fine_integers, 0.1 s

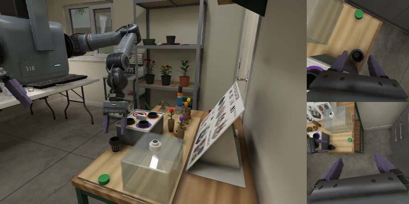R 383 -334 286, 44 21 -87, 16 -98 -15, 94. L 466 -35 101, 9 -36 -93, -97 -25 0, 62. Base. Camera 850 -554 436, -36 88 -32, 93 38 0
38251,-33419,28620,-28668,-1820,-6986,9400,46616,-3471,10101,22724,-17618,4398,6249,0,0,0

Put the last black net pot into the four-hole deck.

38250,-33421,28621,-28668,-1821,-6986,9400,46624,-3688,9044,22768,-17572,4403,6249,7,19,0
